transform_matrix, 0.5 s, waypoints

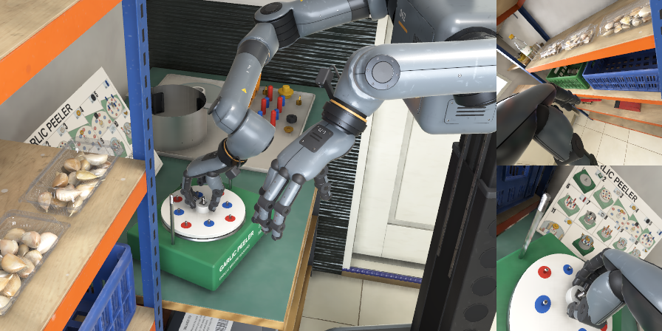R 546 36 109, 0 -1 -100, 88 -48 0, 25, tips 16 25 123, 25 66 124, 6 67 124, -13 42 57. L 427 430 385, 0 -1 -100, -87 -50 1, 96, tips 17 13 122, 29 -106 123, 6 -107 125, -18 -107 121. Base. Camera 593 1201 958, -10 -83 -54, -99 10 3
right matrix: 0.479 0.878 -0.003 0.546 0.878 -0.479 -0.015 0.036 -0.014 0.005 -1.000 0.109; gripper: 0.025; thumb: 0.016 0.025 0.123; index: 0.025 0.066 0.124; middle: 0.006 0.067 0.124; ring: -0.013 0.042 0.057
left matrix: 0.500 -0.866 -0.003 0.427 -0.866 -0.500 -0.005 0.430 0.003 0.005 -1.000 0.385; gripper: 0.096; thumb: 0.017 0.013 0.122; index: 0.029 -0.106 0.123; middle: 0.006 -0.107 0.125; ring: -0.018 -0.107 0.121
base: 0.000 0.000 0.000

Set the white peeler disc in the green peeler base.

right matrix: 0.478 0.878 -0.005 0.547 0.878 -0.478 -0.015 0.036 -0.015 0.003 -1.000 0.106; gripper: 0.031; thumb: 0.016 0.021 0.123; index: 0.025 0.069 0.124; middle: 0.006 0.070 0.124; ring: -0.014 0.041 0.057
left matrix: 0.499 -0.866 -0.005 0.428 -0.866 -0.499 -0.005 0.431 0.002 0.007 -1.000 0.385
